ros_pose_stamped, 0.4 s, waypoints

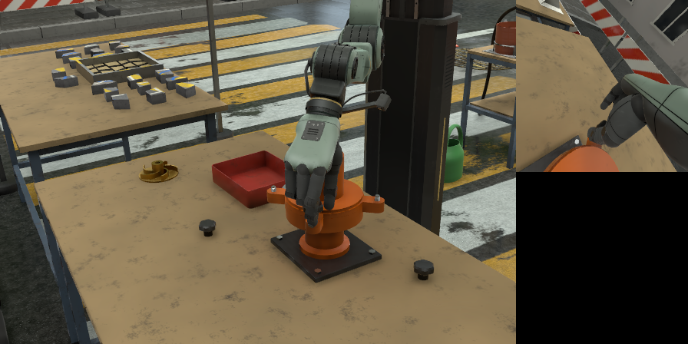R 736 296 946, 1 0 -100, 97 25 1, 30, tips 24 22 148, 20 91 150, 7 52 89, -13 49 80. Base. Camera 1484 852 1440, -67 -62 -41, -67 74 -5
pose: {position: {x: 0.7362, y: 0.2963, z: 0.9457}, orientation: {x: 0.610, y: 0.792, z: 0.004, w: 0.002}}
gripper: {position: 0.0300}
thumb: {thumb_x: 0.0238, thumb_y: 0.0225, thumb_z: 0.1485}
index: {index_x: 0.0200, index_y: 0.0912, index_z: 0.1499}
middle: {middle_x: 0.0075, middle_y: 0.0519, middle_z: 0.0890}
ring: {ring_x: -0.0133, ring_y: 0.0487, ring_z: 0.0796}
base: {forward: 0.0000, left: 0.0000, turn_left: 0.000}

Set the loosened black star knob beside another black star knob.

pose: {position: {x: 0.7248, y: 0.2739, z: 0.9465}, orientation: {x: 0.652, y: 0.758, z: 0.003, w: 0.003}}
gripper: {position: 0.0311}
thumb: {thumb_x: 0.0199, thumb_y: 0.0207, thumb_z: 0.1485}
index: {index_x: 0.0199, index_y: 0.0908, index_z: 0.1499}
middle: {middle_x: 0.0074, middle_y: 0.0520, middle_z: 0.0892}
ring: {ring_x: -0.0131, ring_y: 0.0489, ring_z: 0.0789}
base: {forward: 0.0000, left: 0.0000, turn_left: -0.001}
